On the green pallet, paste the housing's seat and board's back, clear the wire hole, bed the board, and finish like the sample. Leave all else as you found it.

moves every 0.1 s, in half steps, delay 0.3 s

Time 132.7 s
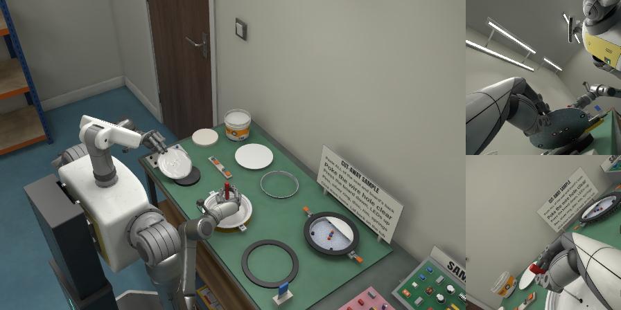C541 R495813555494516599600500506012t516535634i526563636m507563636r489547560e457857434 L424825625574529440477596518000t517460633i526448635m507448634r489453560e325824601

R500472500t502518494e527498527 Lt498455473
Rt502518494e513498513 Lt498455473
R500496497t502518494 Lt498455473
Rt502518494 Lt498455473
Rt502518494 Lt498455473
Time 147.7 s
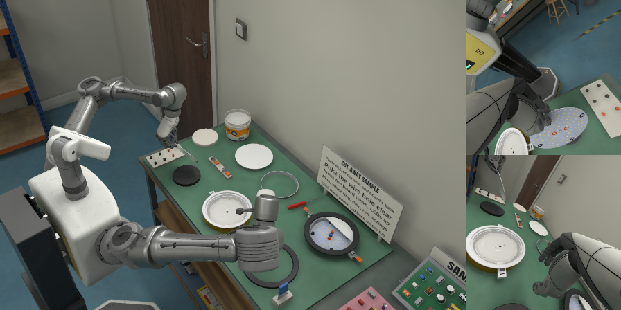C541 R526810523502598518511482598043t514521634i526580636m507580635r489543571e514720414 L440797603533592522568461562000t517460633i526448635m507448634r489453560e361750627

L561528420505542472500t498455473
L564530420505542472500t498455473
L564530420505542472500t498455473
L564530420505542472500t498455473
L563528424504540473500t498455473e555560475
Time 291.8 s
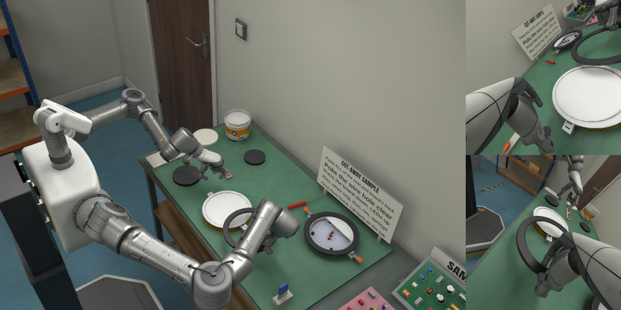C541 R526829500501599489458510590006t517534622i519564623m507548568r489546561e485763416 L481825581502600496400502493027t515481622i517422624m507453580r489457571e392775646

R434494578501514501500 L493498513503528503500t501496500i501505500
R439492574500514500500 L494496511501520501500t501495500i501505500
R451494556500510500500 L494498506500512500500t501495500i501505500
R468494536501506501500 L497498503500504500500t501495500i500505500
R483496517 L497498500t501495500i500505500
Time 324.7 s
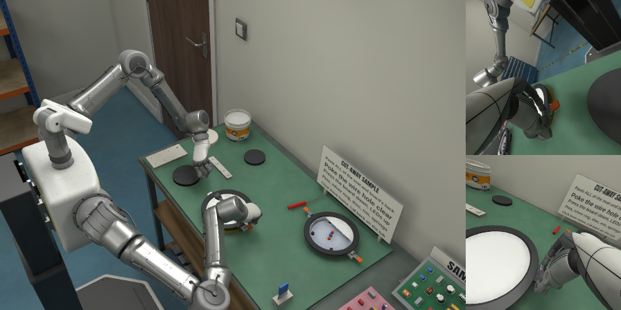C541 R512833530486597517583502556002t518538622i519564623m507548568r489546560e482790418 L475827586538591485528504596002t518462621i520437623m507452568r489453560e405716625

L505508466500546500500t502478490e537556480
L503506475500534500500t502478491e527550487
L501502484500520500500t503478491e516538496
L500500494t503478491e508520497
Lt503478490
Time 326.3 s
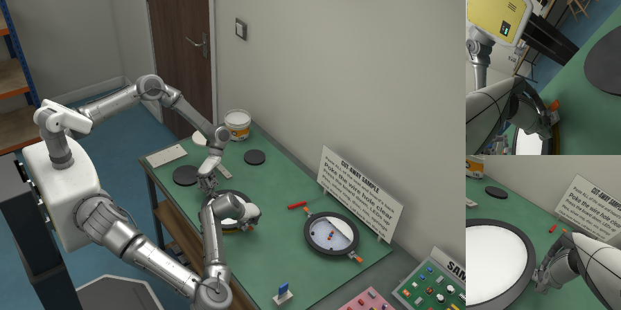C541 R513835529495599509586500552002t518538622i519564623m507548568r489546560e483792422 L477836574524592467571507570002t518462621i520437623m507452568r489453560e417742622

R497498500 L496502501
hold
hold
hold
R496502501
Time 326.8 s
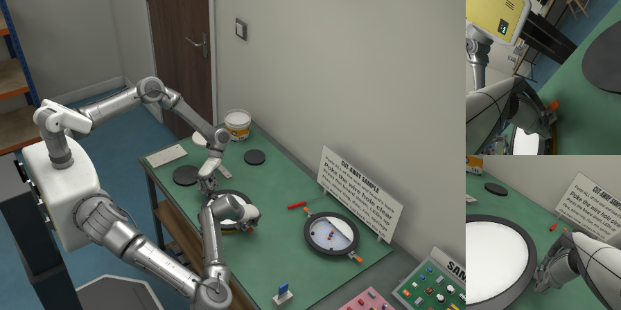C541 R513837529496600508586500552002t518538622i519564623m507548568r489546560e483793422 L477838574524592468571507570002t518462622i519437623m507452568r489453560e417745624

R497504503
R499506501
R497504500
hold
hold
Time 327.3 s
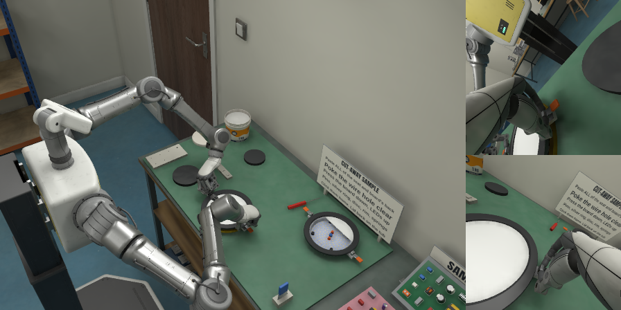C541 R513838529496600508586500552002t518538622i519564623m507548568r489546560e483794423 L477837574524592468571506570002t518462622i519437623m507452568r489453560e417745624

hold
R497502500t505532482i506473483 L497502500t504470484i506528481
R497504500t505534480i506471481 L499506501t505468483i507529480e501520501
R497508500t506534480i507470481 L499510501t505466482i507531479e501530504
R496510501t506534480 L499512501t505466482e501532504
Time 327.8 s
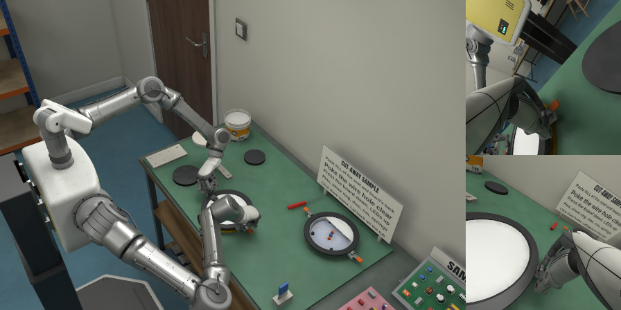C541 R513838529496600508586499552002t518538622i519564623m507548568r489546560e482794423 L477837574524592468571506570002t518462622i519437623m507452568r489453560e417745624

R494512500t506534480 L499514501t505467482i507531478e504524499
R494518500t506534480 L499522501t505467482
R494524500t506533480 L500528503t505467482
R494528500t505533481 L500532503t504467484i507532478
R493530501t504532483i508468478 L500534503t504468484
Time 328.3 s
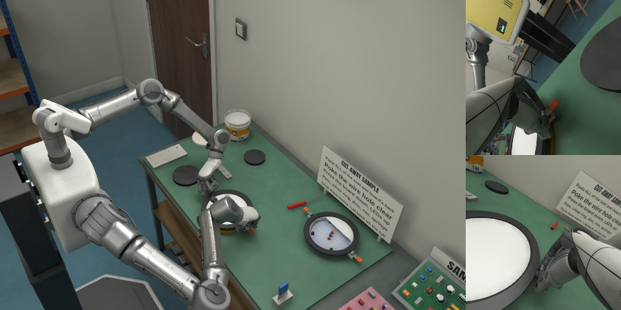C541 R512840529496600509586499552001t518539621i519565623m507548568r489546560e482795422 L478839574524591468571506570002t518462621i519436623m507452568r489453560e416749625

R493532501t504532484 L500534503t504468485
Rt504531484 L500534503t504468485
Rt503531485 Lt503468486
Rt503531486 Lt503469486
Rt503531486i507467480 Lt503469486
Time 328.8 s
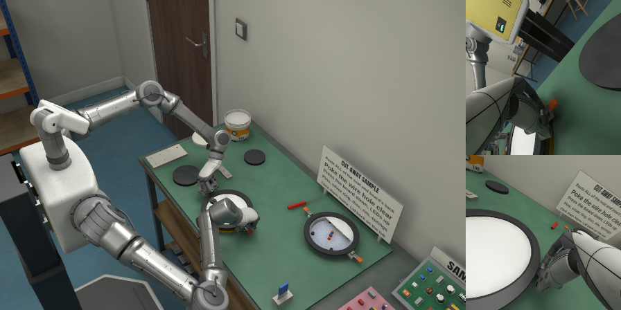C541 R512841529497600509586498552001t518540620i518567622m507548568r489546560e481796423 L478840574525591467571506571001t518461620i519434622m507452568r489453560e417751625

Rt503531486 Lt503469486
Rt503531485 Lt503469486
Rt503531485 Lt503469486
R496526501t503531486 L497530503t503469486
R497522503t503531486 L496526501t503469486
R497520503t503531486 L496522501t503469486
R497516503t503531485 L496516501t503469485
R499510501t504531485 L494512500t503469485
R500506503t504531485i507467480 L494506500t503469485
R500502503t504531485 L493500499t503469485
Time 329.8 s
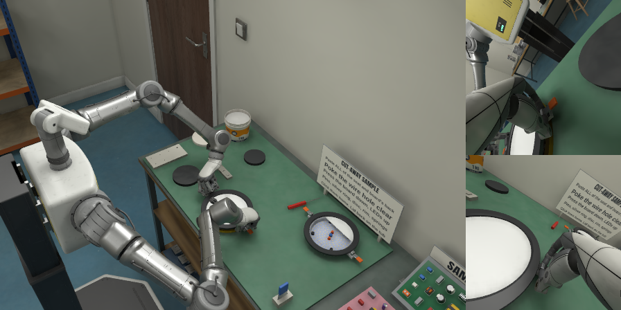C541 R512841529497600509586498552001t518540620i519566622m507548568r489546560e482796423 L478840574525591468570506571001t518460620i519434622m507452568r489453560e417751625

R500498503t504532484 L493498499t504469484
R501498501t504532483 L494496497t504469483
R500496500t503525488i505475486 L494494497t502476488i505527485
Rt501509497i502491496 L496492499t501492497i502510496
R497496500t500500499i500501500 Lt500500499i500499500
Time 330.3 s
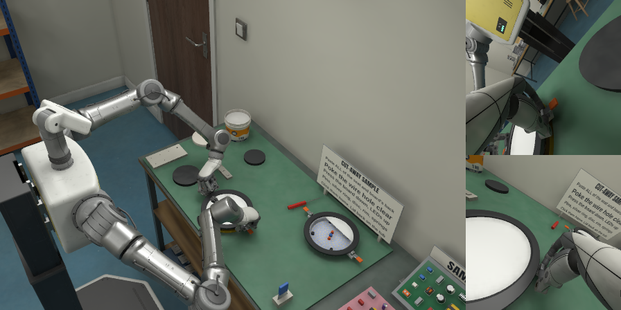C541 R512840529496600508586500552001t518539621i519565622m507548568r489546560e482796423 L478840574524592468570506571001t518460621i519434623m507452568r489453560e416749625

Rt500499499 Lt500500499
Ri499501499 Lt500500499i499499499
Rt500500499 Lt500501500i500500499
Rt500498500i500502500 Lt500502500i500498499
Rt498491500i499507500m500499503r500499503 Lt498509500i499493500m500501504r500501503
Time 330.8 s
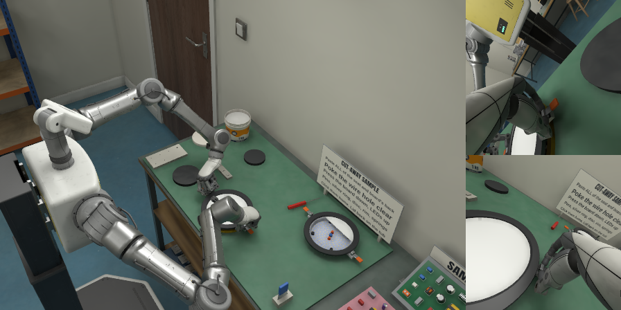C541 R513840529496600508586500552004t518537621i519567623m507548568r489546560e482795423 L478839574524592468571506571004t518462621i519433624m507452568r489453560e416748625

Rt498491501i499508501m500499507r500498506 Lt499509500i499493500m500501507r500503507
Ri499504501m500498508r500497507 Lt499507501i499496501m500501508r500503507
R497498500m500500507r500499506 Li500500501m500500507r500502506
R499490499i500499500m500500505r500500505 L494490503r500500504
R501478496 L493478504m500500503r500500503
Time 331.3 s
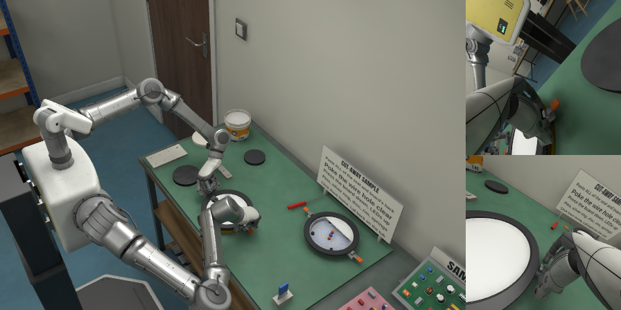C541 R513840529496600508586499552016t516529621i517575623m507547573r489544565e482795423 L478839574524592468571506570015t516471621i518426623m507453574r489456565e416748625

R504460493r500500502 L490462507
R507450490 L489452511
R503456491 L490456510
R501470493 L492470506
R501482499 L494486503
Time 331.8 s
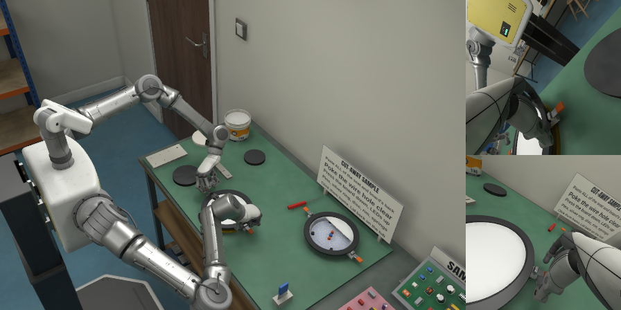C541 R514834528496600508586499552017t516528622i517574623m507547580r489544571e483792422 L477833575524591468571506571016t516473622i518426624m507453580r489456571e415745627

Rm500500501
hold
L497498500
hold
L501498499499498499500
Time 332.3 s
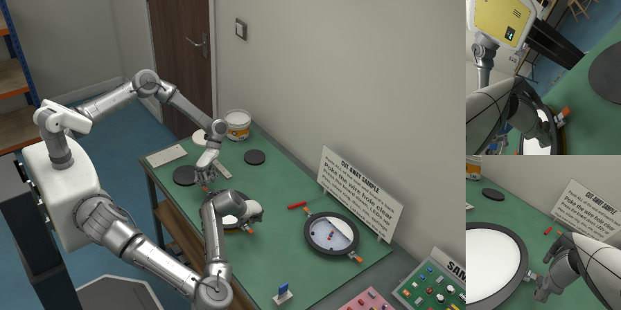C541 R515828527496600508586499552017t516528622i517574623m507547580r489544571e484788421 L476828576524592468571506570016t516473622i518426624m507453580r489456571e412740628

L510496496496492496500
L523494491491484492500
L535488487487476487500
R497498500 L551482488484466485500
L565472494481456482500e483522523
L575464504479446482500
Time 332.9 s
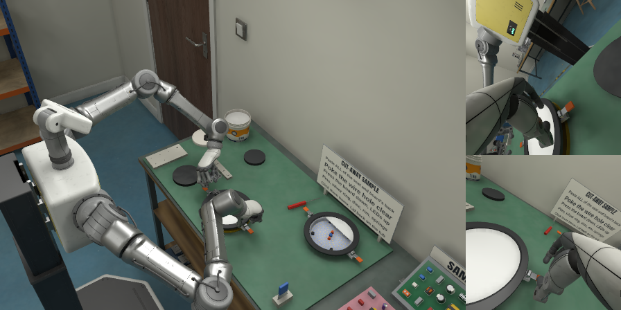C541 R515829527496600508586499552017t516528622i517574623m507547580r489544571e484788421 L480827574530589466565507576016t516473622i518426624m507453580r489456571e412742629

L582454522477436480500
L587448546474428483500
L583446573473420488500
R497498500 L574446595472414492500
L561450621469410497500
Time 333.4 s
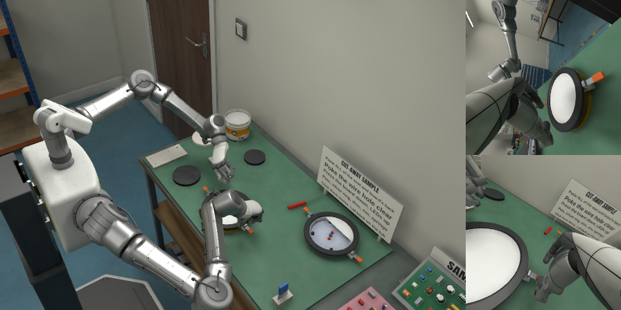C541 R515829527496600508586499552017t516528622i517574623m507547580r489544571e484788420 L501818576557577472526515595016t516473622i518426624m507453580r489456571e406747636

L542456640468410505500
L520466651468410510500
L496474656468410516500e440546533
L473486656466412520500e444550529
L451496648465418524500e442548525
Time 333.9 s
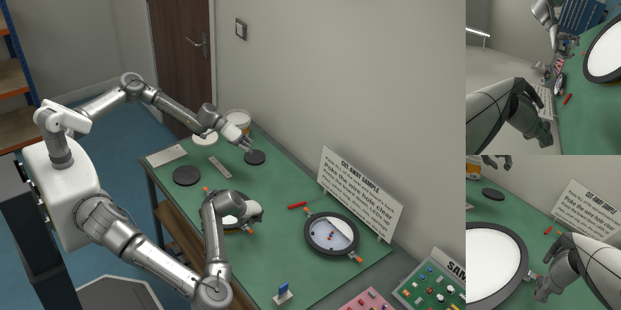C541 R515829527496600508586499552017t516528622i517574623m507547580r489544571e484788420 L518805606567574503453539579016t516473622i518426624m507453580r489456571e393757647

L433502639465420524500e446548520
L416506625466426526500e449542517
L405510611471432527500e452534515
L401510593473440527500e455528512
L400510576475448526500e459520510
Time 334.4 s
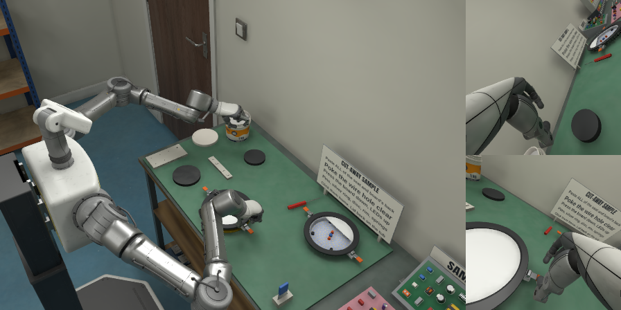C541 R514829527496600508586499552017t516528622i517574623m507547580r489544571e484788420 L507804645540590518408538511016t516473622i518426624m507453580r489456571e377767655

L403510559478454526500e465518507
L411506548480462523500e472514506
L423504536483468520500e479508504
L438502526489476517500e483504503
L455500515493484513500e492508500
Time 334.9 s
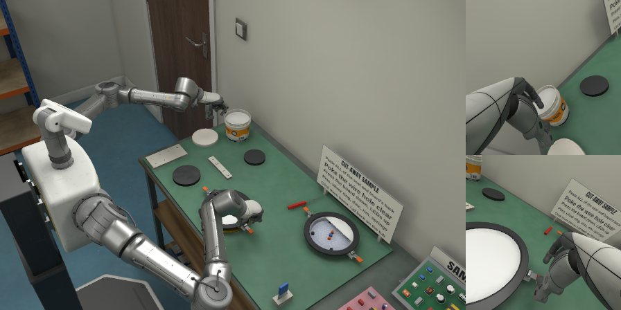C541 R514829527496600508586499552017t516528622i517574623m507547580r489544571e484788420 L481808666511599507410513459017t516473622i518426624m507453580r489456571e364774659

L472498509496490507500
hold
hold
hold
R499490496499496499500 L497500500500500503500
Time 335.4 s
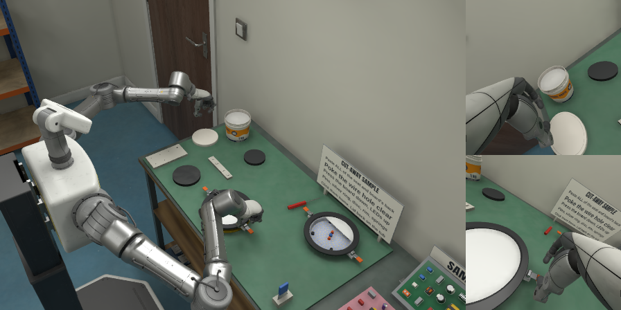C541 R514829527496600508586499552017t516528622i517574623m507547580r489544571e484788420 L468808671501600500417501444017t516473622i518426624m507453580r489456571e358776660

R498478490499488499500
R497460480497476497500 L497498497
R495446473496466496500
R495432468496458496500
R497426466496452496500
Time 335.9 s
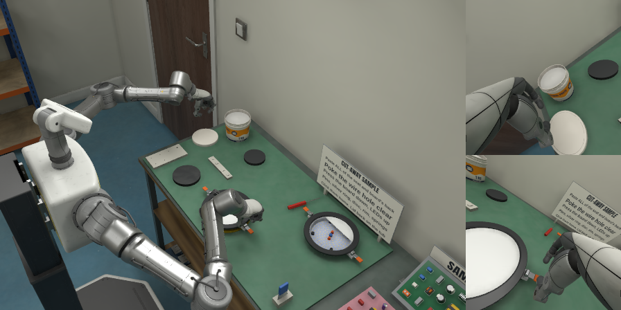C541 R515826525496600507582499557017t516528622i517574623m507547580r489544571e484785419 L468809671499600500417499444017t516473622i518426624m507453580r489456571e359776660

R497426469496454496500
R497434472496460496500
R497452477497470497500
R497470486499482499500
R499486493500492500500
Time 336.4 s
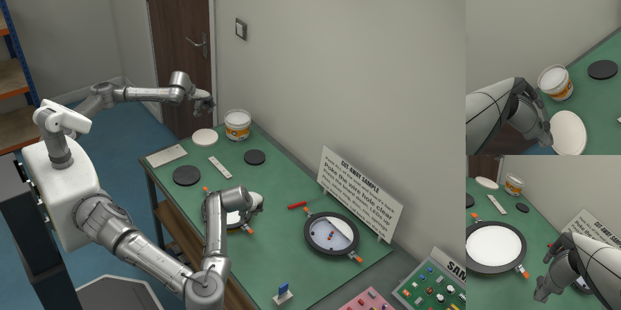C541 R514809517499600501555499584017t516528622i517574623m507547580r489544571e480765409 L468809671499600500417499444017t516473622i518426624m507453580r489456571e359776660

R499494499
hold
hold
L497498500t500501501i499496501m499500501
Lt497513508i499480503m499495513r500500506
Lt494533510i502460501m498469536r498490529
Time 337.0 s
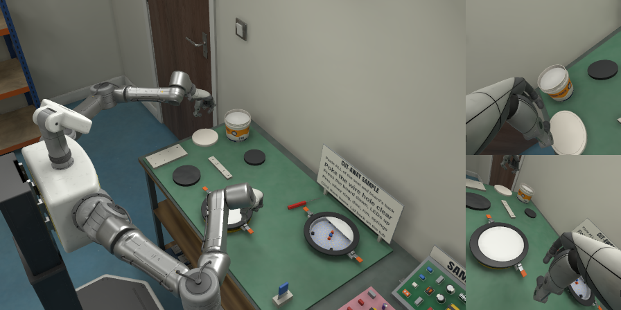C541 R514803515500600500544500590017t516528622i517574623m507547580r489544571e478757406 L468809671499600500417499444017t516473622i518426624m507453580r489456571e359776660

Lt492550500i505450493m499434536r497452548
Lt493552483i507456486m501420515r494413533
Lt496534483i506473487m502443498r500420507
Lm501474494r503456490
Lm500487495r504482491
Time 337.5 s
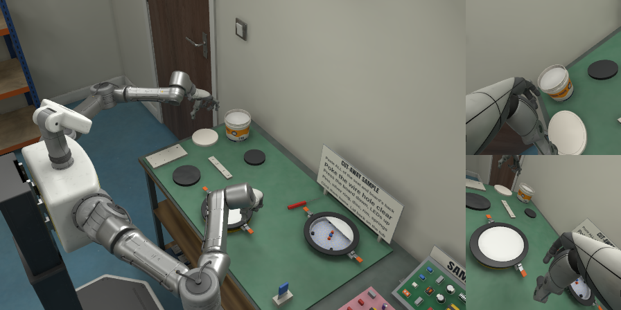C541 R514803515500600500544500590017t516528622i517574623m507547580r489544571e478757406 L468809671499600500417499444104t508515630i520377622m505404621r485428616e359776660

Li500499499r503491494
hold
Lt500501498
L497500500i500502502m500502502r500502502
L497512500t500497502i500505505m500505505r500506506
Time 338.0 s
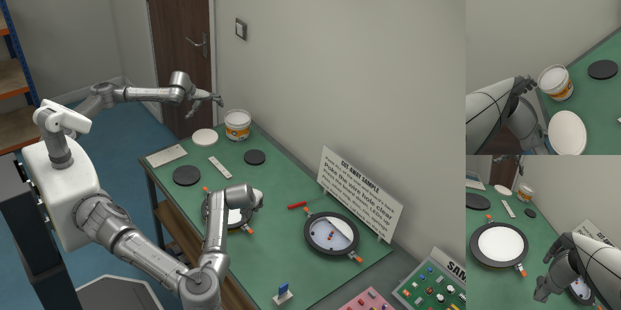C541 R514803515500600500544500590017t516528622i517574623m507547580r489544571e478757406 L468809671499600500417499444104t506538616i525358612m506358613r489358609e359776660

L499530499t500496502i500505505m500505505r500504505
L499556499t501495503i500505505m500505505r500505505
L499578499t500495504i500505505m500505505r500505505
L499590499t500498501i500502501m500501500
L497590500t499493504i500504502m500502501
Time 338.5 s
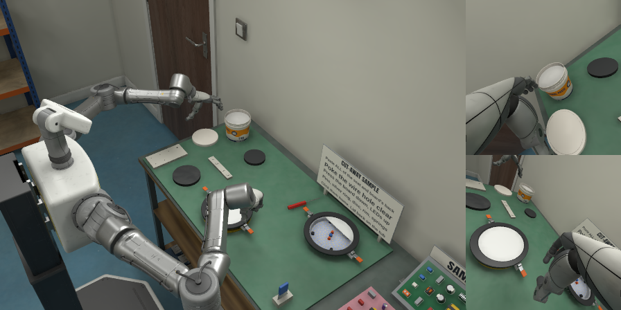C541 R514803515500600500544500590017t516528622i517574623m507547580r489544571e478757406 L468813671499600500417499444104t506536617i525363617m506362617r489362614e359777659

L497582500501500499500t500499502i500502501m500502501
L497566500t499497502i500503502
L497550500t500502500i500499500m500500501
L499538499t499497502i500501500m500501500
L499528499t500502500i500499500m500500501e504510496
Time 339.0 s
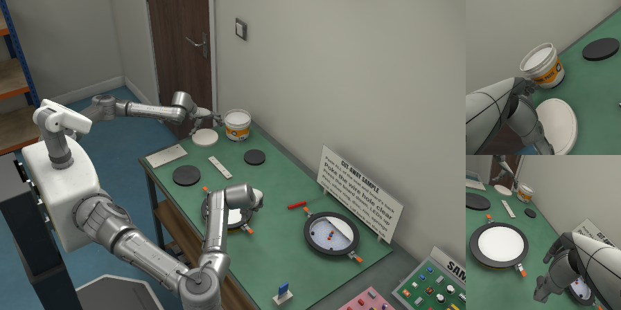C541 R514803515500600500544500590017t516528622i517574623m507547580r489544571e478757406 L468836671499600500417500444104t507530622i525368621m506367621r489367618e358789656

Re503498503 L499520499
L497508500
hold
hold
Lt500498502i500502502m500503502r500503502
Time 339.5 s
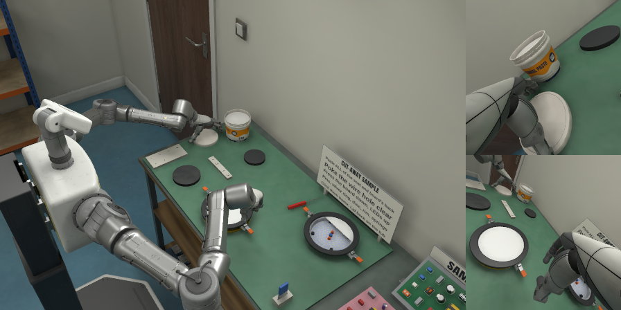C541 R514803515500600500544500590017t516528622i517574623m507547580r489544571e478756406 L468844671499600500417500444104t506531622i525367621m506367622r489367618e357794655

R499498499 Lt501493504i500506505m500507505r500507505
Lt501490505i500509507m500509507r500509507
Lt501489504i500511507m500510507r500510507
Li500511507m500511507r500511507
Li500506503m500507503r499506503
Lt499508496i500499499m500509503r500501500
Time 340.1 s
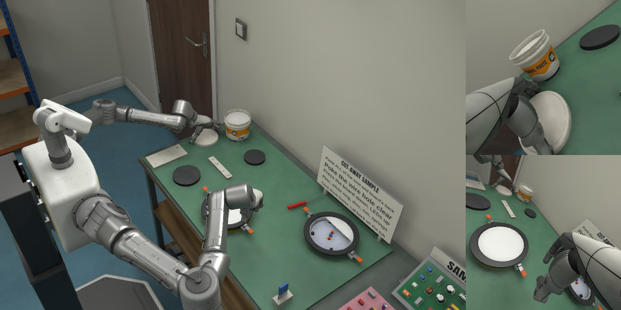C541 R514803515500600500544500590017t516528622i517574623m507547580r489544571e478756406 L468845671500600500417500444104t507525626i525373626m506374627r489373623e357794655

Lt499504498i500504501m500504500r500502500
Lt498496502i500509503m500507501
Lt499484506i500515505m500511502
Lt499484506r500501501
Lt499485505
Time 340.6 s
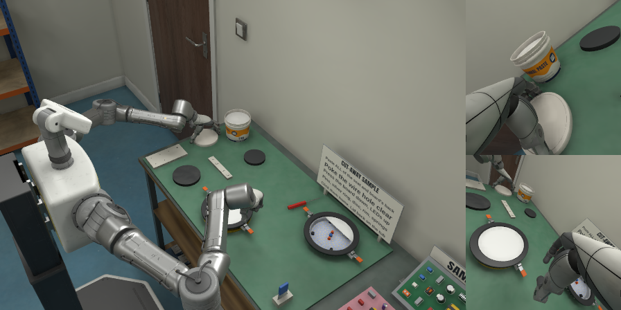C541 R514803514500600500544500590017t516528622i517574623m507547580r489544571e478756406 L468844671500600501417501444104t507525626i525380631m506378631r489381628e357794655

L497500500t498485505r500501501
L497488500t498485505i499511503r500502501
L497468500t498486505r500503501
L497438500t499485505m500506502
L497418500t499484505i499509503m500505501r500502501
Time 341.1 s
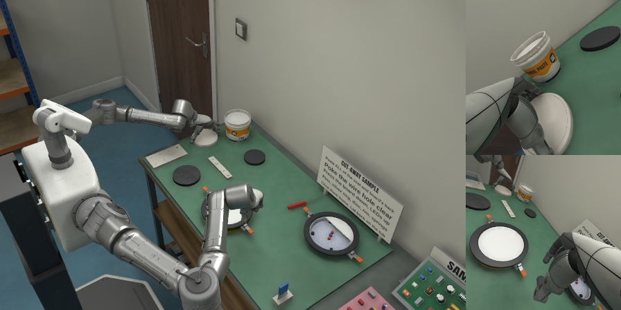C541 R514803514500600500544500590017t516528622i517574623m507547580r489544571e478756406 L468844671500600501417500444104t507522628i525385633m506382632r489383629e357794655

L499406499t499484505
L499406499t499484505
L499406499t499484505r500503501
L499414499t499485505e511452508
L497432500t499485505i498509502
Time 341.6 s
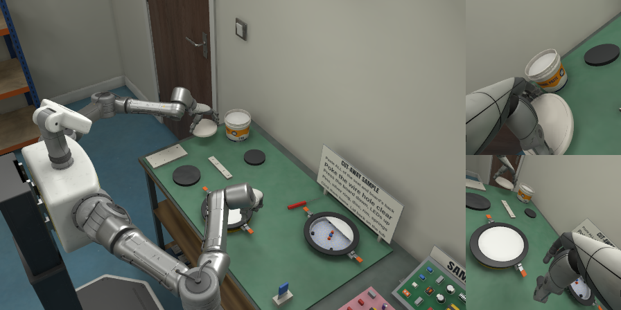C541 R514803515500600500544500590017t516528622i517574623m507547580r489544571e478756406 L468825671500600500417500444104t507522628i525386634m506383633r489385630e357787657

L497456500t499485505r500503501
L497480500t499484505
Lt499484505
Lt499484505r500503501
Lt499484505
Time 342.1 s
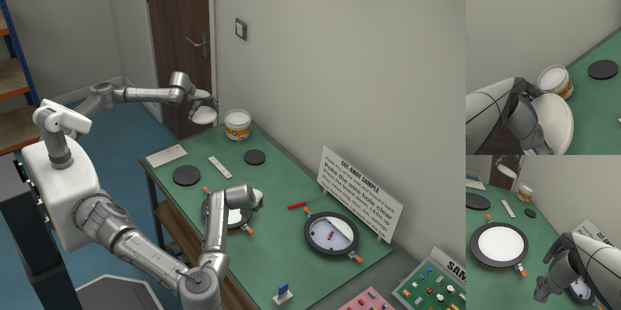C541 R514803514500600500544500590017t516528622i517574623m507547580r489544571e478756406 L468808671500600500417500444104t507523628i525386633m506383633r489386631e359776659

L503498500t499480506i499512503m501506501r500504501
L516498501t499476506i499513503m501507501r500505501
L534498505499500501500t499475506i499514503
L560498511499500504500t499476506m500508501
L579496513499500504500t500469505i498521505m500514503r501505501
L588496513500500503500t499507498i501492499m500498501r500497499
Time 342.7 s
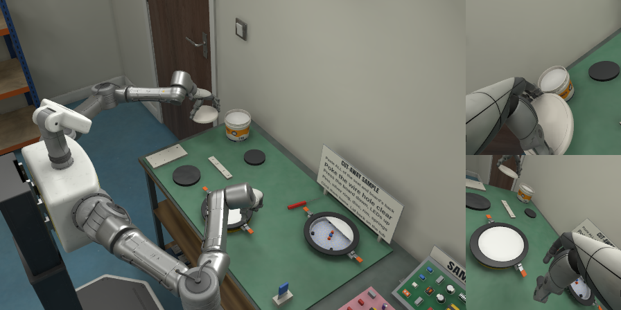C541 R514803515500600500544500590017t516528622i517574623m507547580r489544571e478756406 L470808671499600500417500444104t507522628i525386633m506383633r489386631e361776659

L588496513500500503500t498513498
L565496511i501487497
L530496504
hold
hold
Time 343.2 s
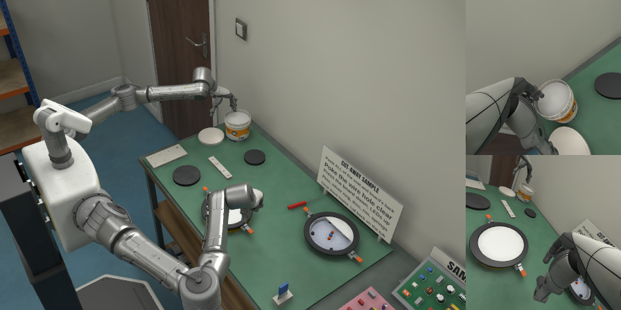C541 R514803515500600500544500590017t516528622i517574623m507547580r489544571e478756406 L492808675495600498417494444104t509511632i525388635m507387635r489386631e383773651

hold
hold
L507504501
L516508501501500499500
L523512503
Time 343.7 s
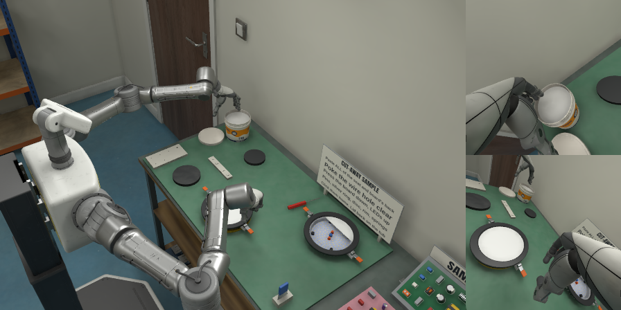C541 R514803514500600500544500590017t516528622i517574623m507547580r489544571e478756406 L494808675495600499417495444104t509512632i525386634m507386634r489386630e387772649

L527514504501500496500
L528516503501500496500
L528516503504500496500
L528516503
L527514504503500497500
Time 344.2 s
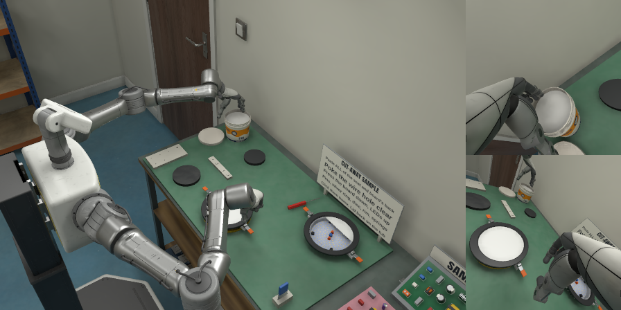C541 R514803514500600500544500590017t516528622i517574623m507547580r489544571e478756406 L500811676497600499417497444104t509512632i525386634m507386634r489386630e392773646

L524512504501500496500
L517512503501500496500
L510506501
Lt500498501
L497502500t501496502
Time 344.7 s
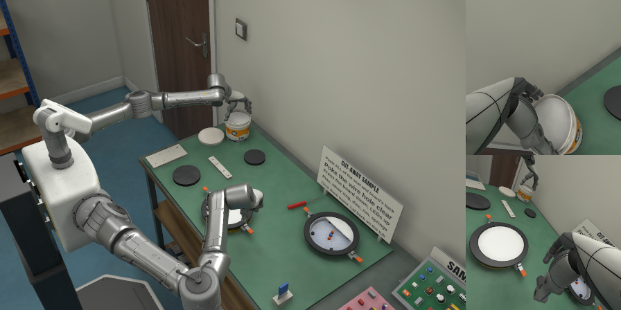C541 R514803514500600500544500590017t516528622i517574623m507547580r489544571e478756406 L508815677499600501417500444104t508512632i525386634m507385634r489386630e400774640

Lt501495502
L497498500500500500500t501494502
Lt501494502
Lt501494502
hold
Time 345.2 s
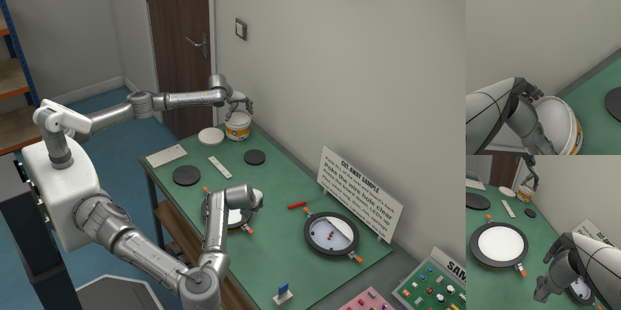C541 R514803514500600500544500590017t516528622i517574623m507547580r489544571e478756406 L508815677499600501417500445104t508515632i525386634m507385634r489386630e402774639

hold
Lt500497500i500498499m500499499r500498499
Lt500503497i500495497m500495497r500494497
Lt499508494i500491494m500492495r500491495
Lt499513492i500484491m500490494r500490494
Lt498515494i500485490m500489493r500491493
Lt498513494i500490491m500489492r500491493
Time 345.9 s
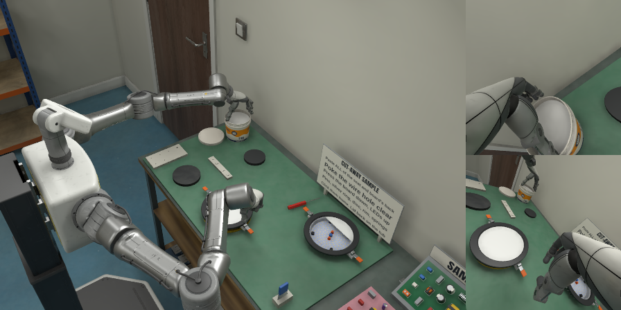C541 R514803514500600500544500590017t516528622i517574623m507547580r489544571e478756406 L509815677499600501417500445104t508513631i525386634m507384633r489383629e402774639

Lt499509493i500495494m500492493r500492493
hold
Lt500500498
hold
L496496499
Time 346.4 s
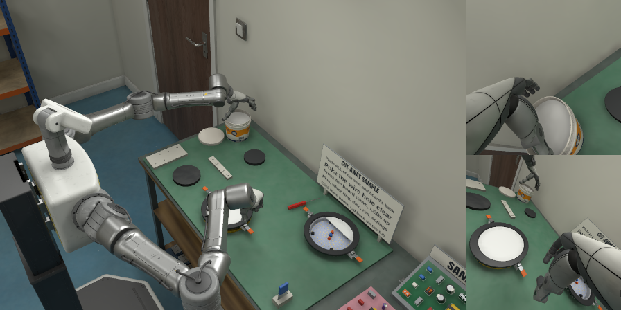C541 R514803514500600500544500590017t516528622i517574623m507547580r489544571e478756406 L509816677499600501417500445104t506532621i525368621m507367622r489368618e402774639

L496488499
L496476499
L497460500
L496450501
L494456500
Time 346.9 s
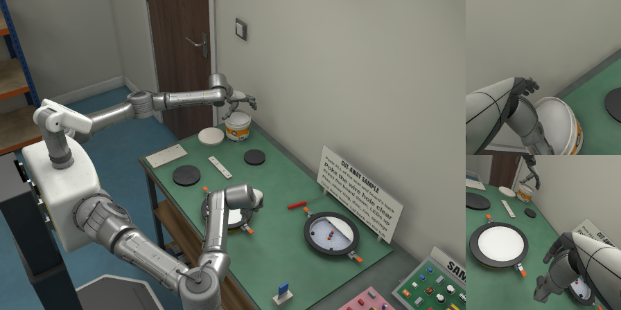C541 R514803514500600500544500590017t516528622i517574623m507547580r489544571e478756406 L509814677499600501417500445104t506532619i525367620m507366620r489366616e402774639

L496472499
L497488500
hold
hold
L496498499
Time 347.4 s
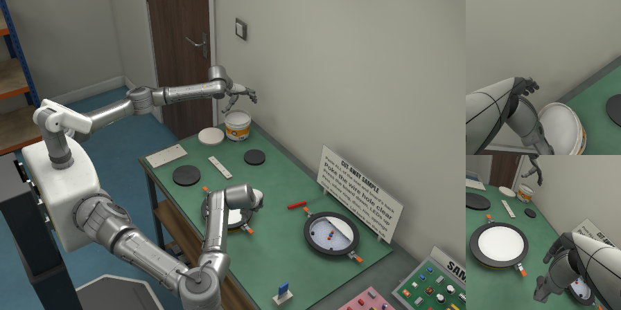C541 R514803514500600500544500590017t516528622i517574623m507547580r489544571e478756406 L509805677500600501417500445104t506532619i525366620m507366620r489366616e402769639

L494500497
L491506497499500499500
L489514494
L486518494
L487514496499500499500
hold
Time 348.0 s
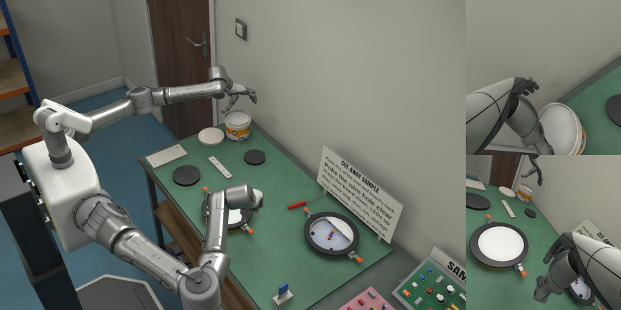C541 R514803514500600500544500590017t516528622i517574623m507547580r489544571e478756406 L508805677500600501417500445104t506532619i525366620m507366620r489366616e402769640

hold
L496498499t500499501
Lt500497505i500503503m500504504r500503503
Lt501492507i500507506m500507506r500507506
Lt501490506i500510508m500510508r500509508
Lt501490504i500511507m500510507r500510508
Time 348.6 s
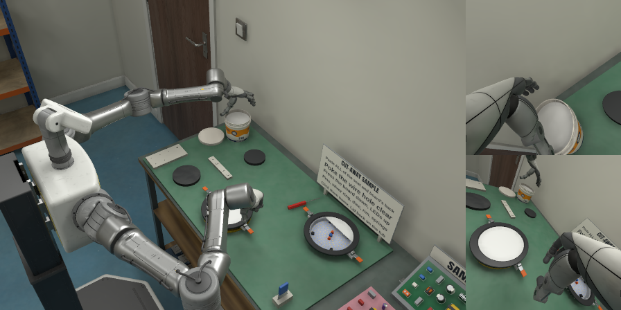C541 R514803514500600500544500590017t516528622i517574623m507547580r489544571e478756406 L507808676500600500417501445104t506532620i525366620m507366620r489366616e399772641

L497498500i500511507m500511507r500511507
Li500510506m500511506r500511506
Lt500498500i500510505m500511504r500511504
Lt500497501i500511503m500510502r500511502
Lt501494503i500511501m500510501r500510501
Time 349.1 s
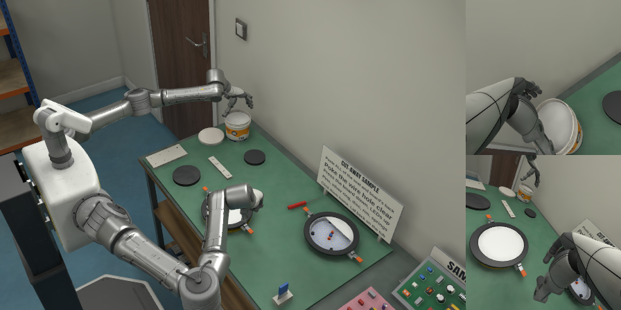C541 R514803514500600500544500590017t516528622i517574623m507547580r489544571e478756406 L507808676500600500417500445104t508519629i525380630m507380631r489379627e399772641

Lt501492504i500509500m500510500r500510500
Lt501491503m500505500r500505500
Lt502490502i500505500m500505500r500505500
Lt501491500i500504500m500505500r500504500
Lt501492500
